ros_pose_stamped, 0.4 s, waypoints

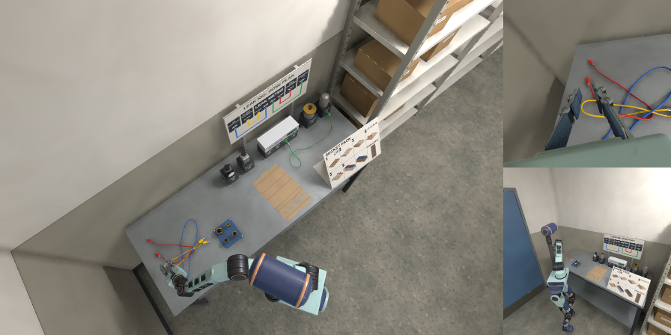R -124 749 1007, 26 74 -62, 94 -33 0, 29. Base. Camera -80 149 2737, 35 16 -92, 30 -95 -6
pose: {position: {x: -0.1235, y: 0.7490, z: 1.0067}, orientation: {x: -0.733, y: -0.522, z: -0.355, w: 0.252}}
gripper: {position: 0.0285}
base: {forward: 0.0000, left: 0.0000, turn_left: 0.000}

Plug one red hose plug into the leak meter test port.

pose: {position: {x: -0.0942, y: 0.8360, z: 0.9273}, orientation: {x: -0.721, y: -0.539, z: -0.347, w: 0.261}}
base: {forward: 0.0003, left: -0.0002, turn_left: 0.000}
